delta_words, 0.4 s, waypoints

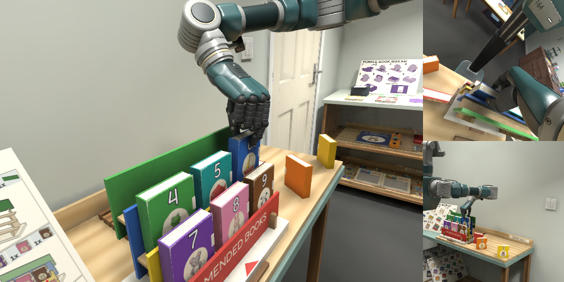R 58 148 421, -4 100 -1, 74 2 -67, 9, tips 15 29 124, 16 61 125, 6 44 63, -10 43 56, -22 42 51. Base. Camera 373, -2 34 94, 100 5 0

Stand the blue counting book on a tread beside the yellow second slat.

R left 1 down 14 tipaway 0 close 9t501510498i501492498m500500500r500500500l501499501 B500500500
